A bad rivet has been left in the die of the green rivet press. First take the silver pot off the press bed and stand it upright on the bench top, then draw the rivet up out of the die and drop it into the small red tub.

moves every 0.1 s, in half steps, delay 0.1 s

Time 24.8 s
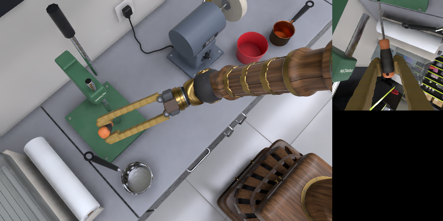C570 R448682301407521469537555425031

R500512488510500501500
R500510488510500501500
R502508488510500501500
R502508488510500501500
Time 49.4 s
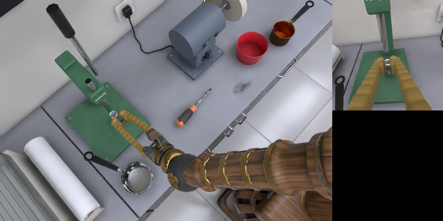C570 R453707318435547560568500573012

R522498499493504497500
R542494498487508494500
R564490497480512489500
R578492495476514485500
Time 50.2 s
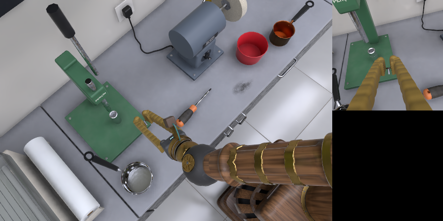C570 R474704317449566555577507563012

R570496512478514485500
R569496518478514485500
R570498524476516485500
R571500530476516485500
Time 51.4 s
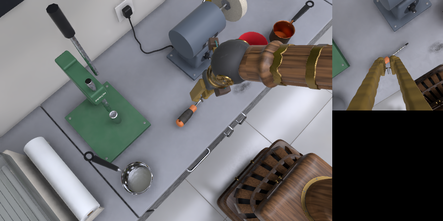C570 R523704338487598517596507528012

R585506569484514486500
R581506571486512486500
R577506576490508489500
R574508580495504491500
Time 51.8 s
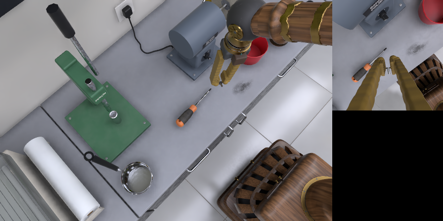C570 R541704353496600503598504519012

R570508583499502492500
R569510585501502494500
R569512585
R567510585
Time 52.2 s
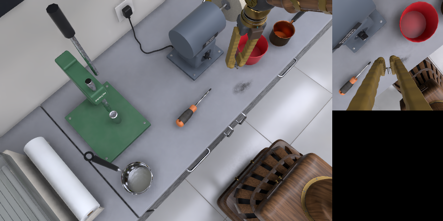C570 R556706370498600499599502517012

R565508586
R564516584
R559526576
R547538560
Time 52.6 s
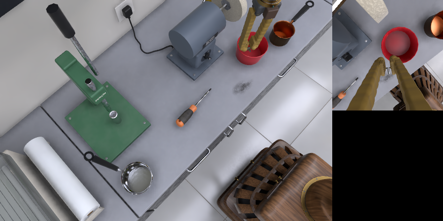C570 R569708388498600499599502516012

R529552536
R515558518
R505556505
R502540502
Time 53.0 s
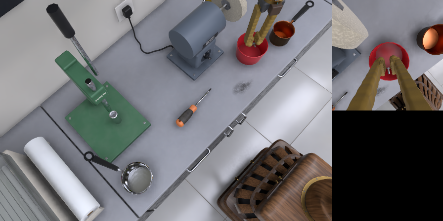C570 R576719397499600499599501516012

hold
R500504500
R500500500
hold
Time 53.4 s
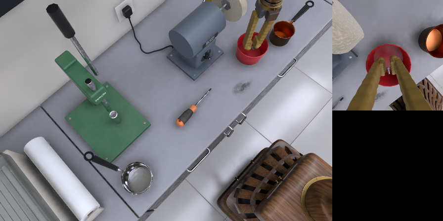C570 R576724397500600500599500516012

R500498500500500500524
hold
hold
hold
hold
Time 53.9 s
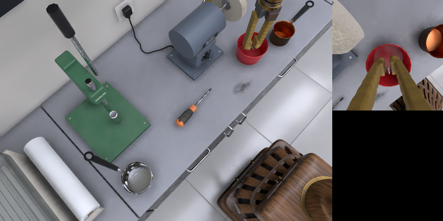C570 R576724398500600500599500516013

hold
hold
hold
R500488500
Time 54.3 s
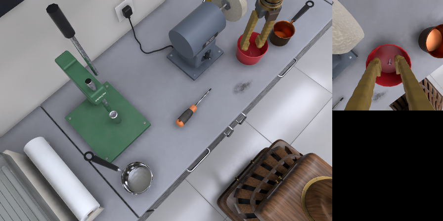C570 R576724398500600500599500516036

R500464500
R500434500
R500410500
R500404500
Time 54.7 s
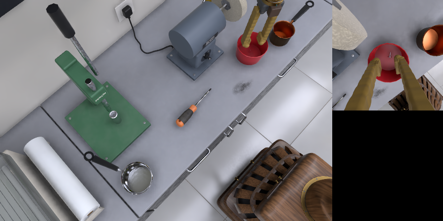C570 R576716397500600500599500516036

R500422500
R500450500
R500478500
hold
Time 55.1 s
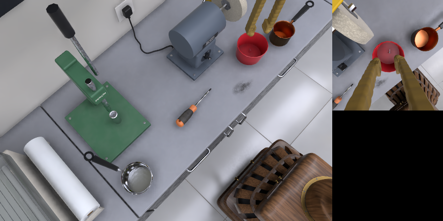C570 R576700397500600501599500516036

R500500500
hold
hold
hold
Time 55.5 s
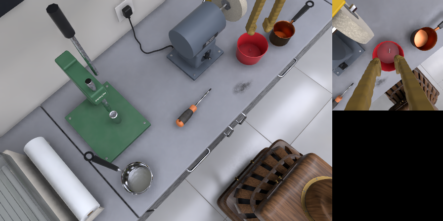C570 R576699397500600500599500516036

hold
hold
hold
hold
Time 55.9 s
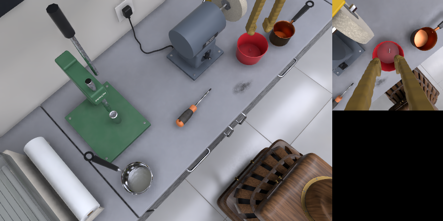C570 R576699397500600500599500516036

done
